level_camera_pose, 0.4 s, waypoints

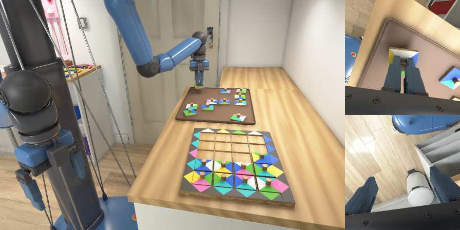R -266 346 373, 0 100 0, 49 0 87, 94. L 123 375 1136, 0 100 0, 100 0 7, 12. Base. Camera 430, -2 44 90, 100 5 0
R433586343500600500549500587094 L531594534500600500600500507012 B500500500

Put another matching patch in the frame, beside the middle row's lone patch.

R433587343 L533591510500600500586500550006
